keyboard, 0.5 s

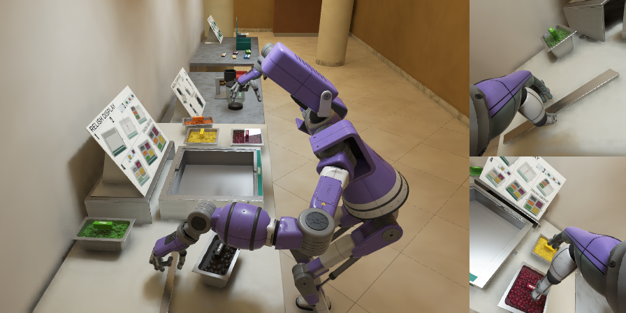R 48 538 1461, 0 100 0, -100 0 4, 96, tips 15 -12 123, 24 105 124, 6 106 125, -10 40 66. L -192 783 728, 0 100 0, 100 0 0, 34, tips 15 -23 124, 24 -71 125, 6 -71 125, -10 -40 66. Base. Camera 817, 0 49 87, 100 0 0

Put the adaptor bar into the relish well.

L> f8 s3
